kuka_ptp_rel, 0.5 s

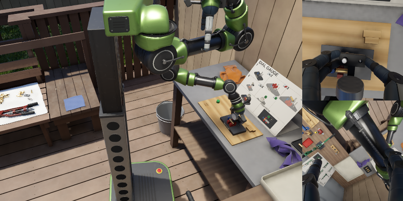R joints -22 81 135 36 114 -31, 263 -213 1601, 2 0 -100, 23 97 0, 126, tips 0 -75 146, 12 74 147, -12 74 147. L joints -20 14 73 28 -54 108, 610 14 929, 30 10 -95, 26 -96 -2, 46, tips 0 31 145, 12 -32 146, -12 -32 146. Torso joints 808. Base. Camera 5 -1002 2017, 6 75 -66, 100 -9 -1

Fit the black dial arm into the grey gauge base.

R: PTP_REL {A1 0.02, A2 -0.03, A3 -0.03, A4 0.03, A5 0.05, A6 0.02}
L: PTP_REL {A1 0.01, A2 0.04, A3 -0.18, A4 0.06, A5 0.11, A6 -0.09}
L: GRIP(54.5)
L: SET_thumb({thumb_x 0.0, thumb_y 30.7, thumb_z 9.3})
L: SET_index({index_x 0.0, index_y -26.4, index_z 5.9})
L: SET_middle({middle_x 0.0, middle_y -27.5, middle_z 6.1})
